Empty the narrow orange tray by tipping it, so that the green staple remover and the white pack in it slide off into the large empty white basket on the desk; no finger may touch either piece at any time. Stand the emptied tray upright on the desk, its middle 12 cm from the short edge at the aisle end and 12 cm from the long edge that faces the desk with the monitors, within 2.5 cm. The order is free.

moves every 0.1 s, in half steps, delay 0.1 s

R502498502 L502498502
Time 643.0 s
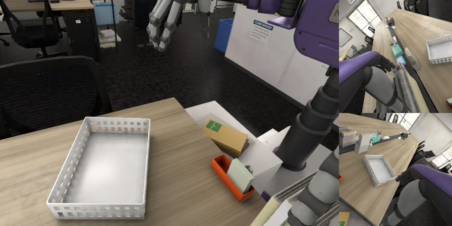C539 R517563431500600500417500444168t526482716i537682718m507683719r478684713l451681680e534539562 L563554286500600500583500556168t526519716i537318718m507317719r478316713l451319680e693538270

L502498502
Ri501500500m501500500r500482502l500496502
Ri503500500m502500500r501428488l503461511
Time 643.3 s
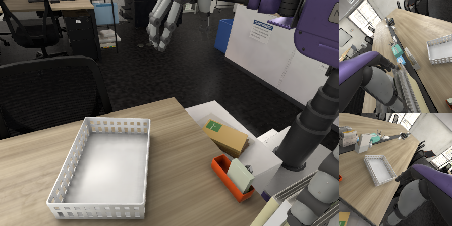C539 R517563431500600500417500444168t526482716i537682718m507683719r478683713l451681680e534539562 L563554286500600500583500556168t526519716i537318718m507317719r478316713l451319680e693538270

Ri504500500m503500500r503397448l510407492
Rm503500500r504414407l513395443
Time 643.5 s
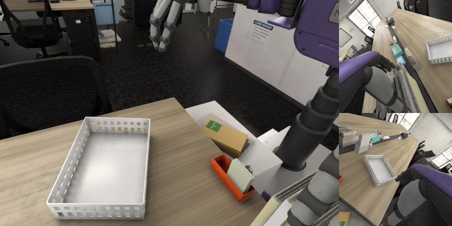C539 R517563431500600500417500444168t526482716i539682718m508683719r478632709l453654689e534539562 L563554286500600500583500556168t526519716i537318718m507317719r478316713l451319680e693538270

Rr503462421l509434421
Rr502494459l502483439
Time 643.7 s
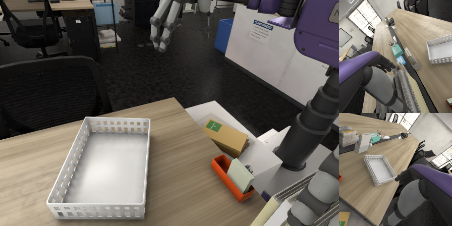C539 R517563431500600500417500445168t526481716i541682718m510683719r482570639l462570649e534539562 L563554286500600500583500556168t526519716i537318718m507317719r478316713l451319680e693538270

Rl500501477
Rt500501500i501498501m500499500r500500496l501502491
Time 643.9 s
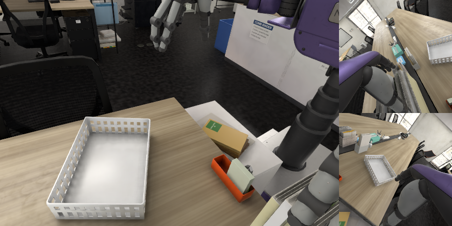C539 R517563431500600500417500445168t526481716i541682718m511683719r482570619l463566614e534539562 L563554286500600500583500556168t526519716i537318718m507317719r478316713l451319680e693538270

R504504496498500500500t500509502i501488501m500491500r500500498l501501495
R506508488496500498500t500514502i500485501m500488500
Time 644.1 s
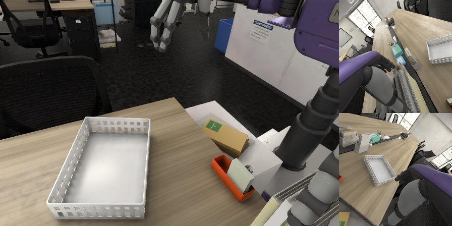C539 R517563431500600500417500444168t526481716i541681719m511682719r483570616l463567607e534539562 L563554286500600500583500556168t526519716i537318718m507317719r478316713l451319680e693538270

R513522474492500496500t500514501i500489500m500488500
R518534459488500494500i500490499m500488500
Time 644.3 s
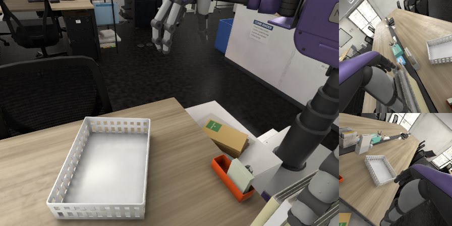C539 R517565429501600498417500445154t526491718i541668720m511673719r483570616l463568605e534539562 L563554286500600500583500556168t526519716i537318718m507317719r478316713l451319680e693538270

R524548445484502493500i500489500m500488500
R529556435480502491500i500489500m500488500
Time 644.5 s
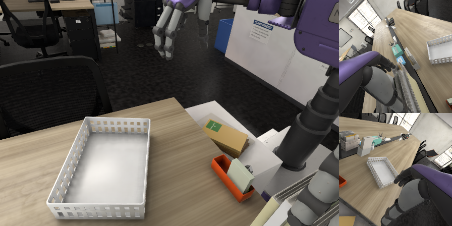C539 R519569424504600494417500445139t526499721i541662719m511666719r483570616l463568605e533542561 L563554286500600500583500556168t526519716i537318718m507317719r478316713l451319680e693538270

R531560429478502491500t500503498i500488500m500488500
R533562427478504491500t500510500i500489500m500488500e497556472
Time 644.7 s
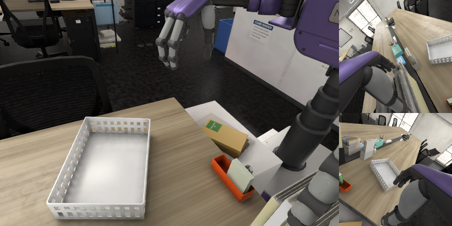C539 R523576416507599487416499445133t526498718i541655720m511658719r483570616l463568605e533547559 L563554286500600500583500556168t526519716i537318718m507317719r478316713l451319680e693538270

R535562427478504493500t500512500i500488500m500488500
R537560429480504493500t500511500i500490500m500488500
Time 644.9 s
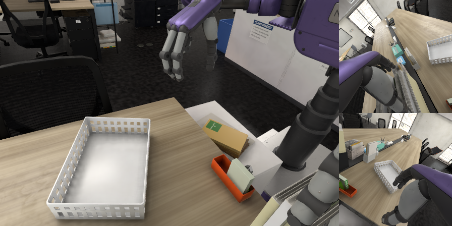C539 R526582407510597480415498447118t526505718i541647719m511650719r483570616l463568605e533552556 L563554286500600500583500556168t526519716i537318718m507317719r478316713l451319680e693538270

R537562429480504491500t500511500i500495500m500495500
R537562429478504491500t500511500i500497500m500495500
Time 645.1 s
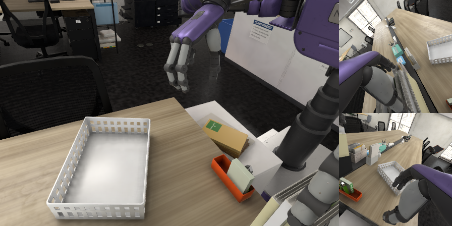C539 R530589399513596474415498448104t526511718i541641719m511642719r483570616l463568605e532557553 L563554286500600500583500556168t526519716i537318718m507317719r478316713l451319680e693538270

R539564429480504493500t500511500e507568466
R539564431480506493500t500502500i500497500r500500499l500500499e509566464
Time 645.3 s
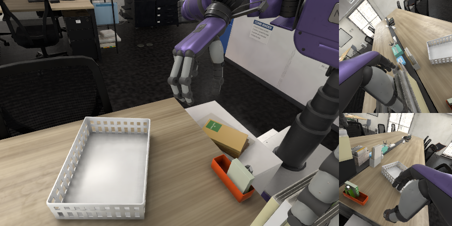C539 R533596391516593468414497449096t526519718i541640719m511641719r483570616l463568605e533564550 L563554286500600500583500556168t526519716i537318718m507317719r478316713l451319680e693538270

R539566431480506491500t501512499i500492499m500491498r500501496l500501496
R539570433480506489500t500502500i500499500m500499500r500501500l501500500
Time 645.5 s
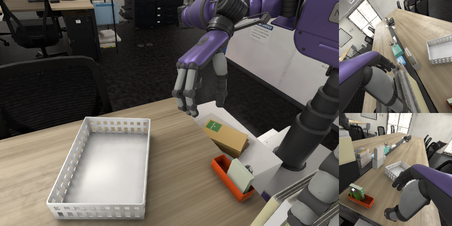C539 R538603383518591462413497451091t526521718i541638719m511639719r483570615l463568604e534570546 L563554286500600500583500556168t526519716i537318718m507317719r478316713l451319680e693538270

R537570435480504489500t500513499i500496500m500495499r500501498l501501498
R536570439482504489500t499498500i500504500m500504501r500500502l501500502
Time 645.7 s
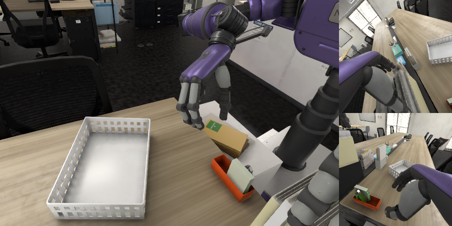C539 R541610375521587456412498453083t527527717i541635719m511636719r483571614l463568603e535577542 L562554286500600500583500556168t526519716i537318718m507317719r478316713l451319680e693538270

R530562447484504489500i500503500l500500501e523566473
R526552457484504491500e521556479
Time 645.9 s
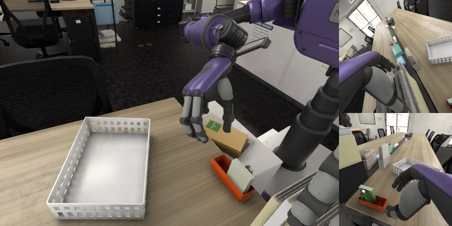C539 R545617368525584452412499453081t526529717i541636719m511636719r483571614l463569603e537585539 L563554286500600500583500556168t526519716i537318718m507317719r478316713l451319680e693538270

R517538471488504494500
R515526483492502496500
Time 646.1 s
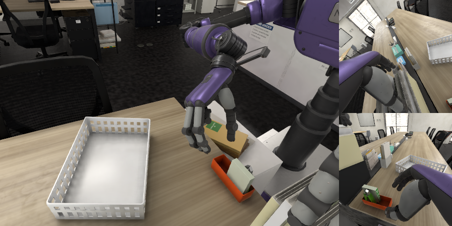C539 R548622364527581448411500454086t526526717i541638719m511638719r483571615l463568604e539590537 L563554286500600500583500556168t526519716i537318718m507317719r478316713l451319680e693538270

R506508490
R504502498
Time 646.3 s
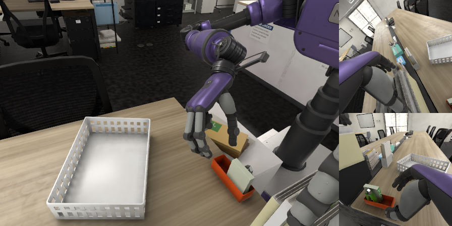C539 R549625362528579446411500454086t526526717i541638719m511638719r483571615l463568604e541593537 L563554286500600500583500556168t526519716i537318718m507317719r478316713l451319680e693538270

hold
hold
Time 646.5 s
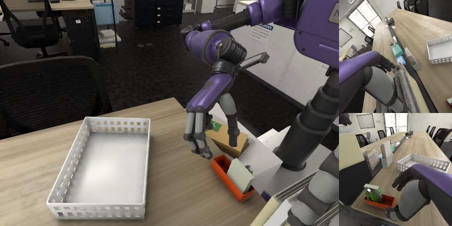C539 R549625362528579446411500455087t526526717i541638719m511638719r483571615l463568604e541594537 L563554286500600500583500556168t526519716i537318718m507317719r478316713l451319680e693538270

hold
hold
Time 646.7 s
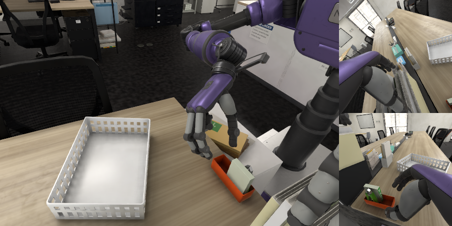C539 R549625362528579445411500455087t526526717i541638719m511638719r483571615l463568604e541594537 L563554286500600500583500556168t526519716i537318718m507317719r478316713l451319680e693538270

hold
R502494502
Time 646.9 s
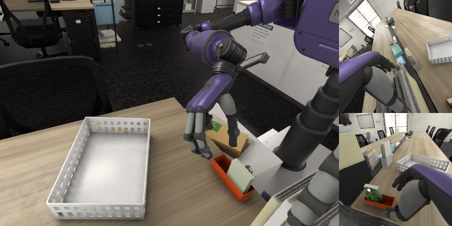C539 R549625362528579445411500455087t526526717i541638719m511638719r483571615l463568604e541594537 L563554286500600500583500556168t526519716i537318718m507317719r478316713l451319680e693538270

hold
hold
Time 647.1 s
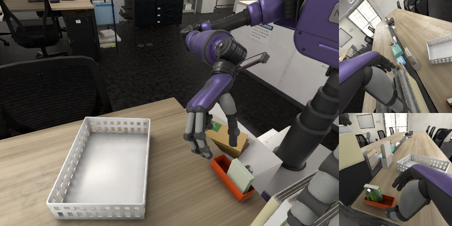C539 R549624362528579445411500455087t526526717i541638719m511638719r483571615l463568604e541594537 L563554286500600500583500556168t526519716i537318718m507317719r478316713l451319680e693538270

hold
R504510496t500505500i500495500m500495500
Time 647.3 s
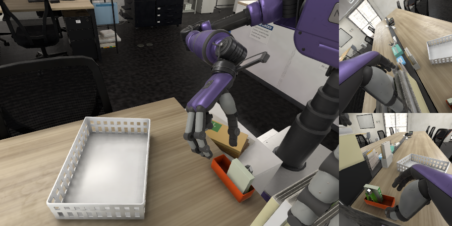C539 R549624362528579445411500455087t526526717i541638719m511638719r483571615l463568604e541594537 L563554286500600500583500556168t526519716i537318718m507317719r478316713l451319680e693538270

R506524490
R511538484t500505500i500495500m500495500
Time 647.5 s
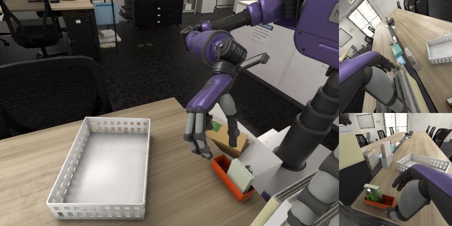C539 R549625361528579445411500455085t526526717i541637719m511637719r483571615l463568604e541594536 L563554286500600500583500556168t526519716i537318718m507317719r478316713l451319680e693538270

R511544480t500504500i500495500m500495500
R511546482498500500500t500503500i500495500m500495500e513526480
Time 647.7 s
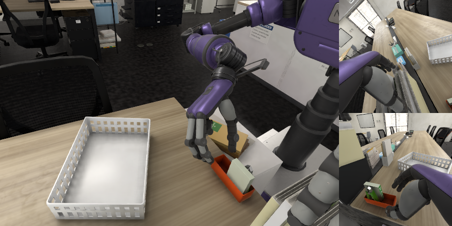C539 R550630359528579446411500454076t526531717i541633719m511633719r483571615l463568604e542596535 L563554286500600500583500556168t526519716i537318718m507317719r478316713l451319680e693538270

R509540486t500503500i500495500m500495500e511520484
R508526490t500503500i500495500m501495500
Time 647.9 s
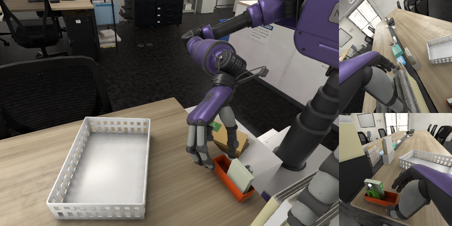C539 R551635357528579446411500454071t526533717i541629719m511629719r483571615l463568604e543599533 L563554286500600500583500556168t526519716i537318718m507317719r478316713l451319680e693538270

R508516494t500504500i500495500m501495500
R506508498t500504500i500495500m500495500
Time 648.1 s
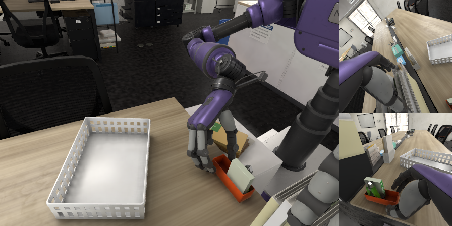C539 R551638356528579445411500454066t526534717i541626719m511626719r483571615l463568604e544601533 L563554286500600500583500556168t526519716i537318718m507317719r478316713l451319680e693538270

R502502500t500504500i500495500m500495500
Rt500504500i500495500m500495500
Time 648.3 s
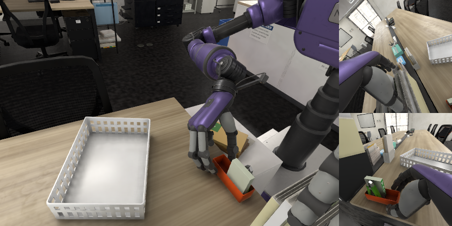C539 R552639356528579445411500454060t526537717i541623719m511623719r483571615l463568604e545602532 L563554286500600500583500556168t526519716i537318718m507317719r478316713l451319680e693538270

Rt500504500i500495500m500495500
Rt500504500i500495500m500495500
